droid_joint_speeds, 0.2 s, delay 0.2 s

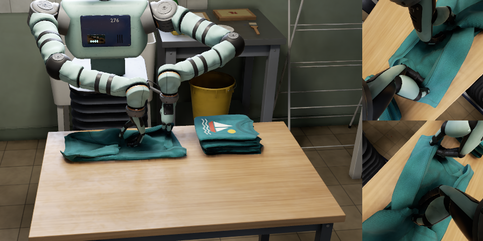R joints 82 5 -73 60 105 -106 24, 451 57 28, -12 -66 -75, 13 73 -67, 26, tips 13 20 105, 18 59 105, 3 58 105. L joints 63 64 -70 117 101 -94 95, 385 202 41, -58 1 -82, -82 0 58, 0, tips 13 -36 103, 18 -46 105, 3 -45 104. Torso joints 238. Base. Camera 2079 33 941, -88 12 -46, 12 99 2

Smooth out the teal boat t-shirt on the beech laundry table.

[-0.04, 0.15, -0.01, 0.21, 0.02, -0.02, 0.07, 0.68, 0.000, 0.000, 0.000, 0.000, 0.000, 0.000, 0.000, 0.000, 0.000, 0.00, 0.00, 0.00, 0.00, 0.00, 0.00, 0.00, 1.00, 0.000, 0.000, 0.000, 0.000, 0.000, 0.000, 0.000, 0.000, 0.000, 0.000, 0.000, 0.000, 0.00]
